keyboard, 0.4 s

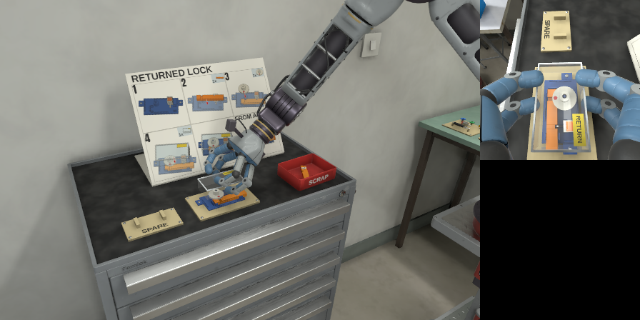R -56 464 732, -67 64 -37, -48 1 88, 33, tips 18 -25 131, 18 25 130, -18 34 132, -18 -33 131. Base. Camera 525, 0 48 88, 100 -1 0

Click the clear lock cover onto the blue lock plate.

> d1 f19 x1
